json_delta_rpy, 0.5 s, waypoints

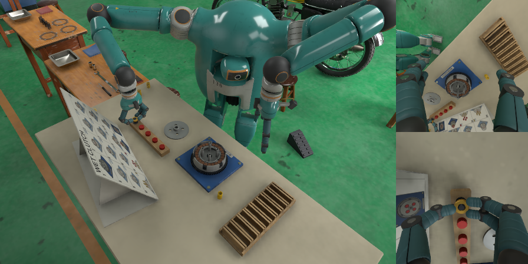R 349 -346 37, -7 -3 -100, -87 48 5, 16, tips 0 -19 129, 12 15 131, -12 14 130. L 410 174 205, -1 1 -100, 97 25 0, 126, tips 0 76 145, 12 -74 146, -12 -74 147. Base. Camera 1066 162 848, -66 -21 -72, -31 95 1

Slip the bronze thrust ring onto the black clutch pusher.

{"right": {"position": {"x": 0.0, "y": 0.2, "z": -16.0}, "rotation": {"roll": 0.0, "pitch": -0.1, "yaw": 0.1}, "grip": 0.01, "thumb": {"thumb_x": 0.0, "thumb_y": 7.8, "thumb_z": -4.1}, "index": {"index_x": 0.0, "index_y": -9.9, "index_z": -5.8}, "middle": {"middle_x": 0.0, "middle_y": -6.1, "middle_z": -3.4}}, "left": {"position": {"x": 0.1, "y": 0.1, "z": -0.3}, "thumb": {"thumb_x": 0.0, "thumb_y": 0.3, "thumb_z": -0.6}, "index": {"index_x": 0.0, "index_y": 0.7, "index_z": 0.0}, "middle": {"middle_x": 0.0, "middle_y": 0.9, "middle_z": -0.2}}, "base": {"forward": 0.0, "left": -0.1, "turn_left": 0.0}}
